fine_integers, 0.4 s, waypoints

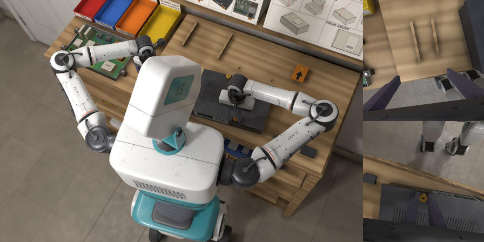R 365 -151 85, 0 0 -100, 4 100 0, 21. L 444 224 106, 0 0 -100, -26 -97 0, 128. Base. Camera -311 -257 1448, 40 21 -89, 28 -95 -10
36543,-15095,8503,-678,-31374,40,2054,44414,22391,10566,-31111,4147,-63,12800,0,0,0

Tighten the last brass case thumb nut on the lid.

36539,-15092,8513,-13694,-28231,20,1570,44337,22263,10546,-31113,4149,-59,12787,12,8,1
